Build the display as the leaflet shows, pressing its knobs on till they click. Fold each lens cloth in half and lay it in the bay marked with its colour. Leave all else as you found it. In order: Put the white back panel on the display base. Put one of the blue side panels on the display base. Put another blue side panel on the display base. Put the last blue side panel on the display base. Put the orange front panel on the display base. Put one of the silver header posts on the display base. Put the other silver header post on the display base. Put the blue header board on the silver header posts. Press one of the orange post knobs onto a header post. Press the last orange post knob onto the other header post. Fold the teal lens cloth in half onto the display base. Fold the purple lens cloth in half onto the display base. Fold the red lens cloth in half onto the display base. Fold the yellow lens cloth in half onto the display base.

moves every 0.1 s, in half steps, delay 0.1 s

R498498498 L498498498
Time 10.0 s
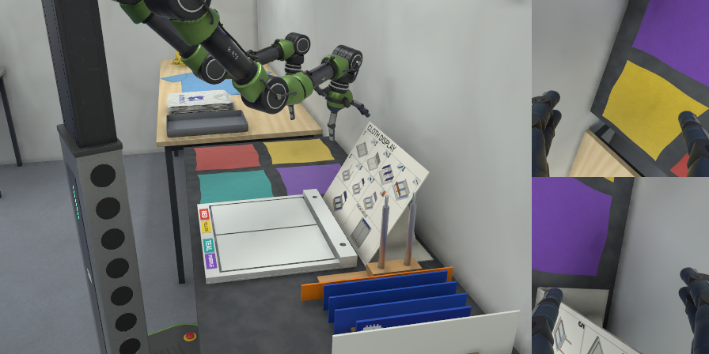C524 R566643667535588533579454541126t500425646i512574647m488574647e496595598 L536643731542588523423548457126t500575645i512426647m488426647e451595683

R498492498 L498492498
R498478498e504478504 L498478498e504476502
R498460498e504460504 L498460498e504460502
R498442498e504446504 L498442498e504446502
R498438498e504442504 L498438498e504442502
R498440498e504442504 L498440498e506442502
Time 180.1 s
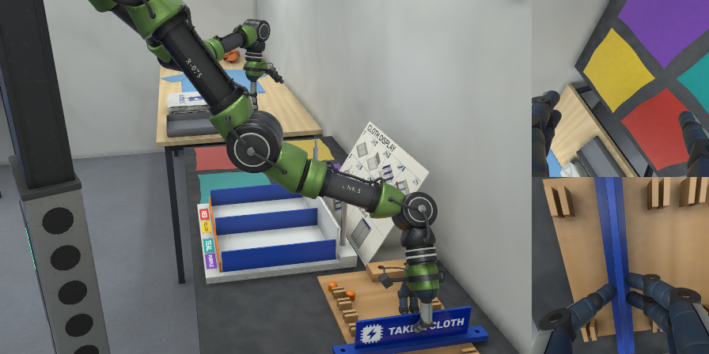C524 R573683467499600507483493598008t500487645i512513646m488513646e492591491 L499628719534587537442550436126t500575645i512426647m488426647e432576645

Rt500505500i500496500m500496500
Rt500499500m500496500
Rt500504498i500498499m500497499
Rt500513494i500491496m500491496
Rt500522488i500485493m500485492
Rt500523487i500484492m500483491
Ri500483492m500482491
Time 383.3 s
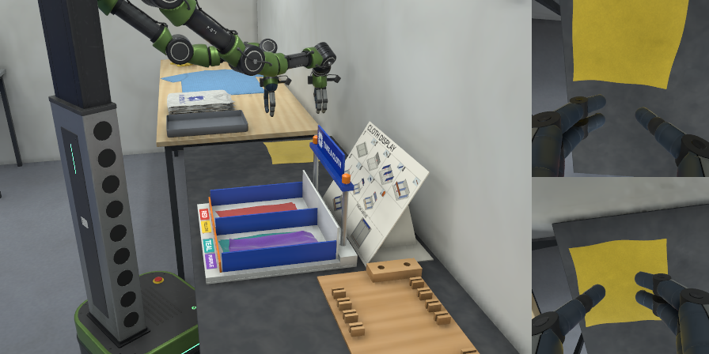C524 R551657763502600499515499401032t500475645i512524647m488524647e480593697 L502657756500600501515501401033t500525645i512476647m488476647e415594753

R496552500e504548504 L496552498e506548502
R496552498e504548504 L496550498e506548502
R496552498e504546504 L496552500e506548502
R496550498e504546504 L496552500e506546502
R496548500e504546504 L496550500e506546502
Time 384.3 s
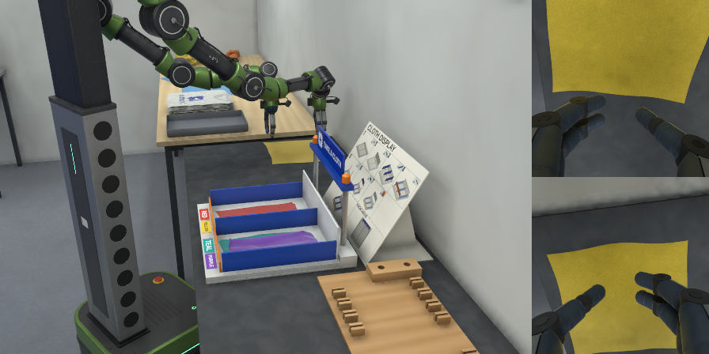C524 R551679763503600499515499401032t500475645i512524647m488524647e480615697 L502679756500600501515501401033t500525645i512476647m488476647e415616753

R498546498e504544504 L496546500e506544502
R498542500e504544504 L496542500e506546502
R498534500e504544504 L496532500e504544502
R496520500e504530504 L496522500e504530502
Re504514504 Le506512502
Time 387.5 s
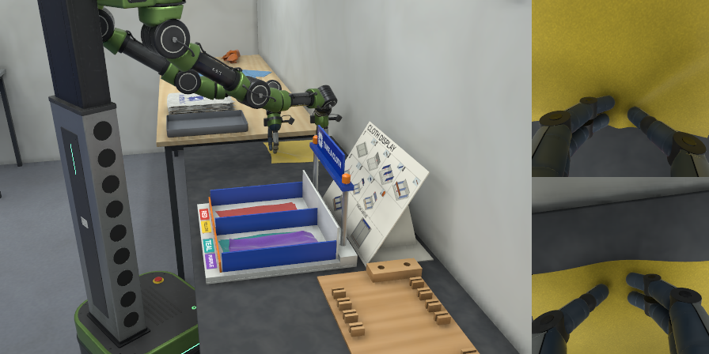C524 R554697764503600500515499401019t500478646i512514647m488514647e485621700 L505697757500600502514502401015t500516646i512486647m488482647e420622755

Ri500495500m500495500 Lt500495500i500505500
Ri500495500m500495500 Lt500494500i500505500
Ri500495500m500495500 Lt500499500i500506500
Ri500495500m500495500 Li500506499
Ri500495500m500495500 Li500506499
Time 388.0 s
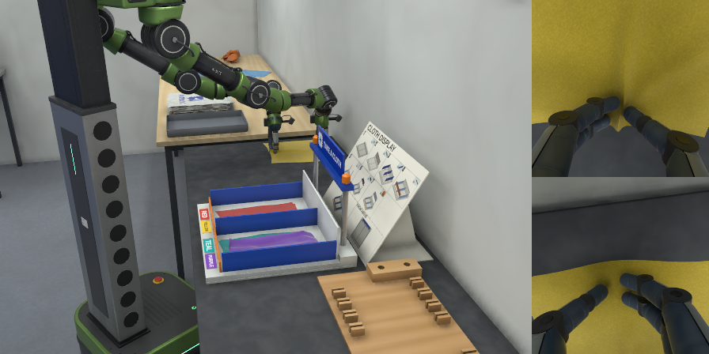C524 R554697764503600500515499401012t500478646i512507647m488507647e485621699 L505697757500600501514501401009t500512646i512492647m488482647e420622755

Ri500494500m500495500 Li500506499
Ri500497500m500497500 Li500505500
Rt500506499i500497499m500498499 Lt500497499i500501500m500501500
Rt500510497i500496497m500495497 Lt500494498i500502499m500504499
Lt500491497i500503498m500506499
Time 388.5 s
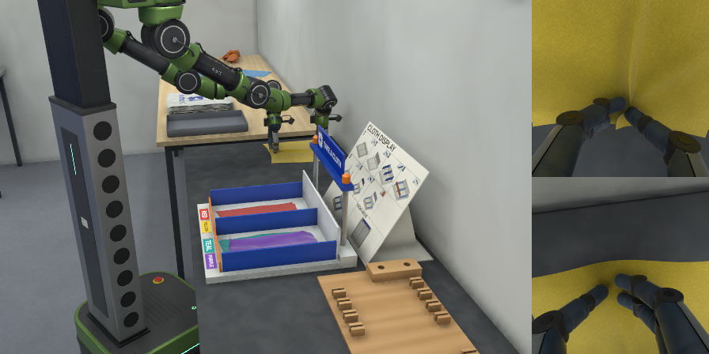C524 R554697764503600500515499401006t500479646i512502647m488502646e485621700 L505697757500600501514501401006t500513646i512497646m488482647e420622755

hold
Li500504498
Ri500499500m500499500 Lm500502499
hold
Lt500494498
Ri500499500
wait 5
R496494498t500505499i500497499m500497499 Lt500491496i500508497m500503499
R496490498t500507497i500495497m500495497 L494498500t500489495i500510496m500505499
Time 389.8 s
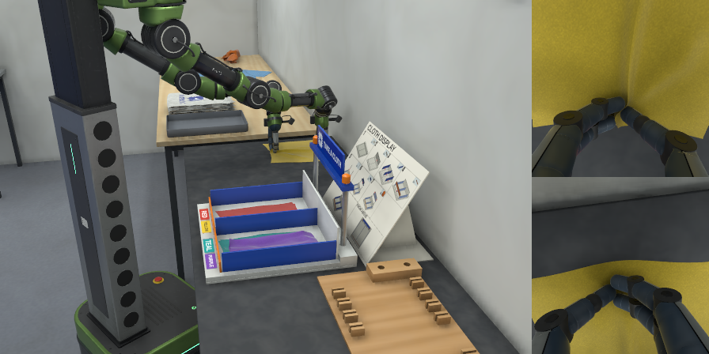C524 R554698764503600499515499401000t500487643i512498645m488498644e485622699 L505697757500600501514501401000t500509645i512496646m488488645e420622755

R496484498t500508497i500494497m500494497 L494496500
R494480500 L494494500t500489495i500511496m500504499
R494480500498500500500m500495498 L492490498
R494482498498500502500t500497503i500503503m500503503 L490486498t500489495
R494484498t500499503i500507503m500507503 L486484499i500512495m500502499
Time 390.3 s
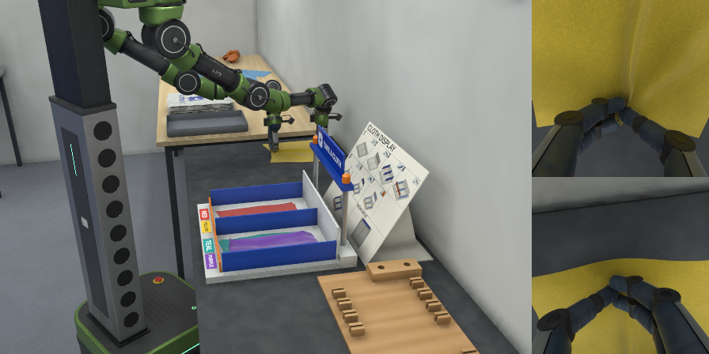C524 R554695764502600499515499401000t500489642i512497644m488497644e484623699 L505697757500600501514501401000t500507644i512496647m488493644e419623755

R494486498500500502500 L484482497
R494488498500500502500t500503501 L482480497
Rt500504500 L482478497
Rt500505500 L486482499
Rt500505500
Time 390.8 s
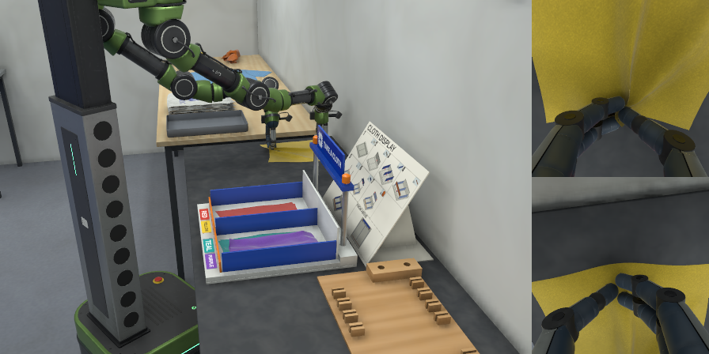C524 R553693763501600499515498401000t500490646i512503647m488503647e484623699 L502693756500600501514501401000t500506644i512496647m488493644e415628754

R496496500t500504498i500497498m500497498
Rt500507496i500494497m500494497
Rt500508496i500493497m500493497
R496498498t500507496
Rt500500499i500501499m500501499
R494502496500502500500t500488501i500513501m500514501
R492502496t500479502i500522501m500522501
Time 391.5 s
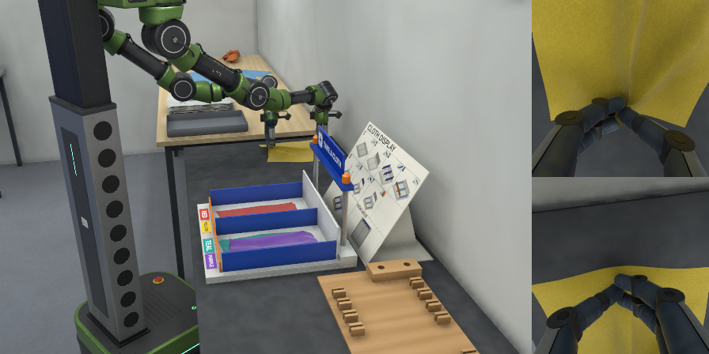C524 R553693763501600499515498401000t500494644i512502646m488502646e484623699 L501692756500600501514501401000t500506644i512496647m488493644e415629754

R492506496t500479502i500520501m500520501
R494510498i500516500m500515500
R494514498m500508500
R496514498
R496512498
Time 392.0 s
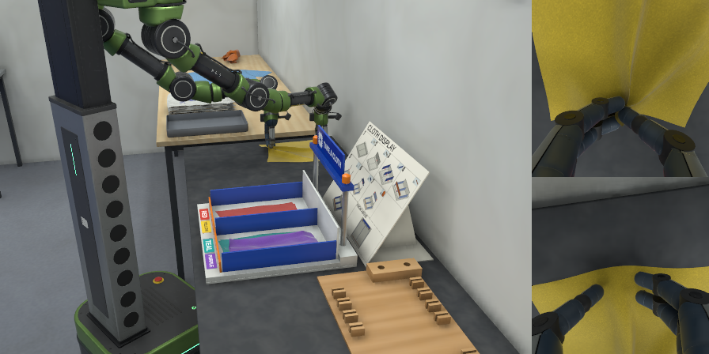C524 R553695763500600499514498401036t500472646i512525647m488525647e483623699 L501692756500600501514501401000t500506644i512496647m488493644e415629754

R496508500
R496504500
hold
hold
hold
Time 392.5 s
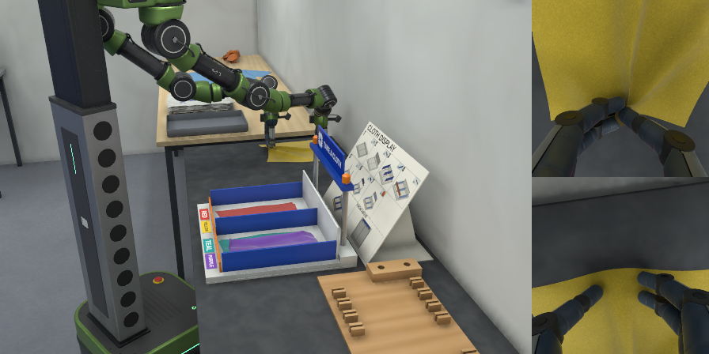C524 R553697763501600499514499401037t500472646i512527647m488527647e484623699 L501692756500600501514501401000t500506644i512496647m488493644e415629754

R496500498
Rt500502500i500499500m500498500
Rt500505500i500495500m500495500
hold
Rt500506500i500495500m500495500
Rt500506500i500495500m500495500
Rt500506500i500495500m500495500
Rt500506499i500495500m500495500
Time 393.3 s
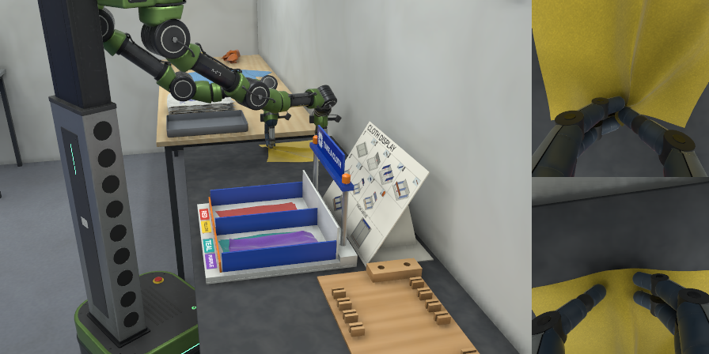C524 R553697763501600499514499401028t500476646i512521646m488521647e484623699 L501692757500600501514501401000t500506644i512496647m488493644e415628754

Rt500507499i500495500m500495500
Rt500507499i500495500m500495500
Ri500495500m500495500
Rt500505500i500495500m500495500
Rt500505500i500495500m500495500
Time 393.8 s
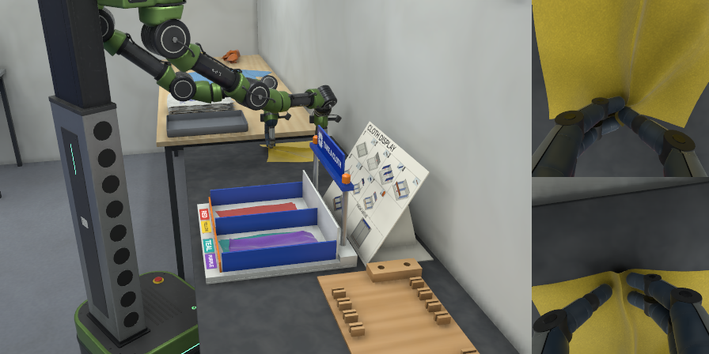C524 R553697763501600499514499401014t500483645i512514647m488514647e484623699 L501692756500600501514501401000t500506644i512496647m488493644e415628754

Rt500505500i500495500m500495500
Rt500505500i500495500m500494500
Rt500505500i500495500m500494500
Rt500505500i500494500m500499499
Rt500506500i500494500
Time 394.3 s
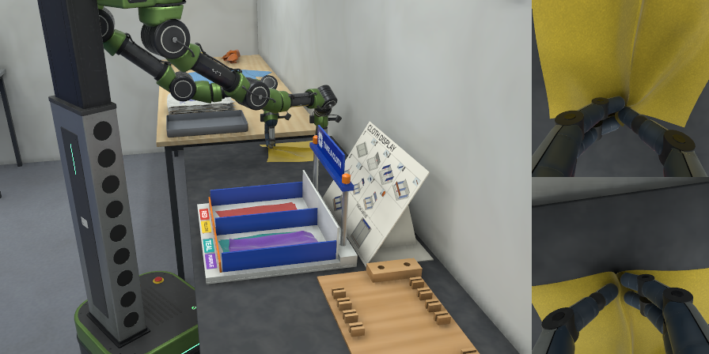C524 R553697763500600498514498401003t500489646i512509647m488510648e484622699 L501692756500600501514501401000t500506644i512496647m488493644e415628754

Rt500507499i500493499m500500499
Rt500503498i500496498m500498499
Rt500506497i500493497m500494499
Rt500508496i500491496m500492498
hold
hold
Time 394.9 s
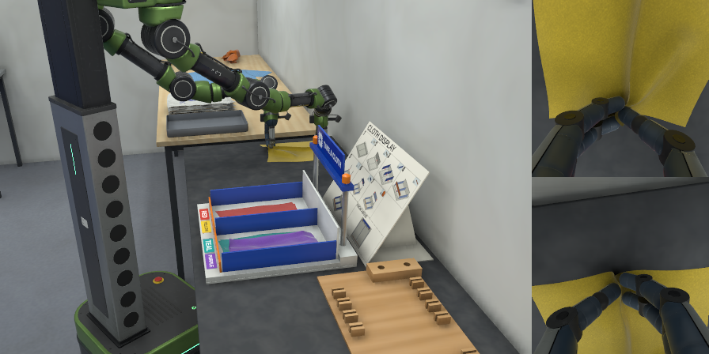C524 R553697763501600499514498401000t500492646i512507648m488508647e484622699 L501692756500600501514501401000t500506644i512496647m488493644e415628754

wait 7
Rt500510496i500490496m500493497
Rt500514494i500487495m500490496
Rt500514493i500486494m500489495
R496498500
Rt500514493
R494494500m500489496
R494490500
R494484498
R494478498 L496496500
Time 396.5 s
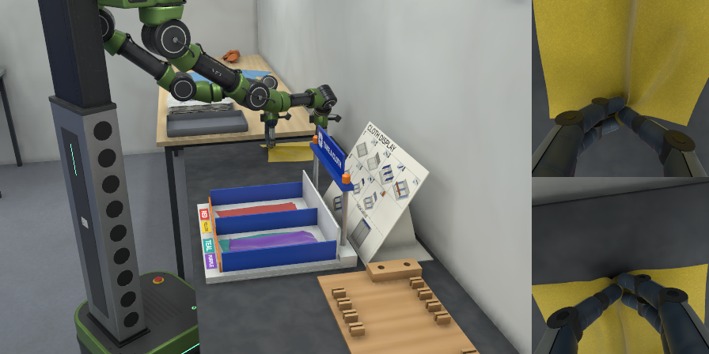C524 R552696763500600498514498401000t500493645i512506647m488507647e484623699 L501692757500600501514501401000t500506644i512496647m488493644e415629754

R492474498 L496492500
R492470498 L496486500
R492466498 L496480500
R494462498 L496476500
R494464498 L496474500
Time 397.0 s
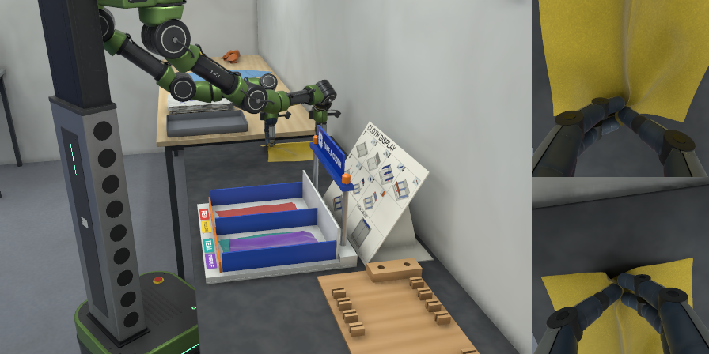C524 R552691763501600499514499401000t500493645i512506647m488507647e482625698 L501690757500600501514501401000t500506644i512496647m488493644e414629754

R494472500 L496480498
R496484500 L496488498
hold
L498496500
hold
hold
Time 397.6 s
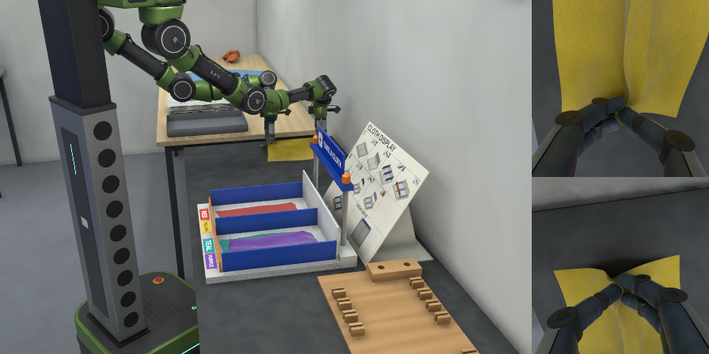C524 R552687763500600499514498401000t500493645i512506647m488507647e481626698 L501687756500600501514501401000t500506644i512496647m488493644e414629753

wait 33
R496494498 L496494500
R496486498e504482502 L496486500e504484502
R496474498e504470504 L496476500e504472502
R496460500e506454504 L496462500e504456502
R496450500e506446504 L496450500e504448502
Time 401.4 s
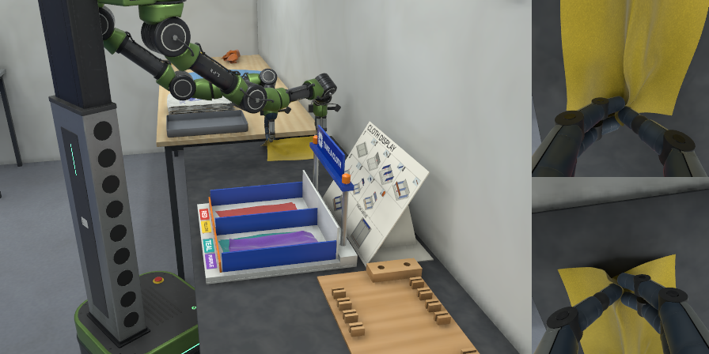C524 R552685763500600499514498401000t500493645i512506647m488507647e481625698 L501685757500600501514501401000t500506644i512496647m488493644e414628753

R496438500e504442504 L496438500e504442502
R496434500e504440504 L496434500e504440502
R496434500e504438504 L498436498e504440502
R496438498e504438504 L498440498e504440502
R498440498e506438504 L498442498e504440502
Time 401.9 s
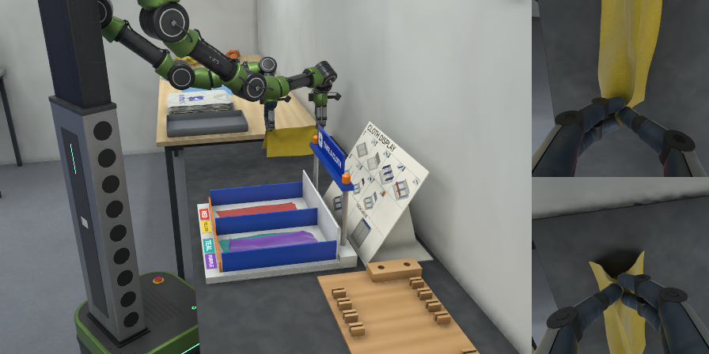C524 R551672763500600499514498401000t500493645i512506647m488507647e481614698 L501672756500600501514501401000t500506644i512496647m488493644e414617754

R498442498e506438504 L496442500e504440502
R498444500e506438504 L496444500e504440502
R496444500e504438504 L496444500e504440502
R496442500e504438504 L496444500e504440502
R496444500e504438504 L496444500e504440502
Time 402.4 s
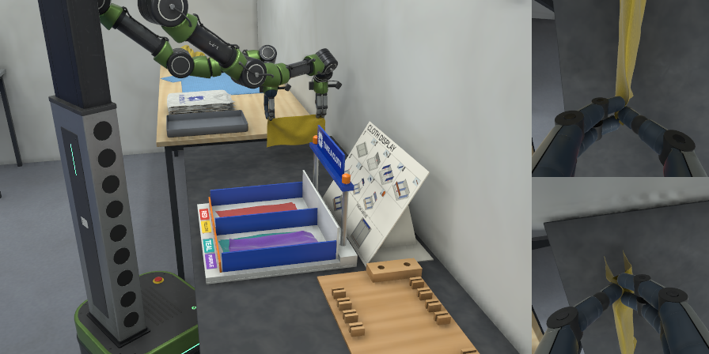C524 R552661763500600499514498401000t500493645i512506647m488507647e481603698 L501661756500600501514501401000t500506644i512496647m488493644e414606753

R496444500e504438504 L496444500e504440502
R496444500e504438504 L496444500e504440502
R496442500e504438504 L496444500e504440502
R496444498e504438504 L496444500e504440502
R496442498e504438504 L496444500e504440502
